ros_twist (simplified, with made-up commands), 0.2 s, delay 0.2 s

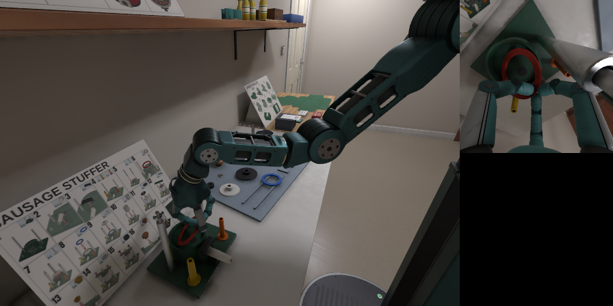R 527 330 961, -12 -4 -99, -93 -35 12, 8, tips 0 -14 136, 10 6 136, -10 6 136. Base. Camera 238 673 1414, 42 -77 -47, -89 -46 -5

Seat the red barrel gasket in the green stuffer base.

twist: {linear: {x: 0.002, y: -0.003, z: -0.035}, angular: {x: 0.00, y: 0.00, z: 0.00}}
gripper: {position: 0.000}
thumb: {thumb_x: 0.000, thumb_y: 0.006, thumb_z: -0.002}
index: {index_x: -0.005, index_y: -0.005, index_z: -0.001}
middle: {middle_x: 0.010, middle_y: -0.005, middle_z: -0.006}
cmd_vel: {linear: {x: 0.000, y: 0.000}, angular: {z: 0.00}}
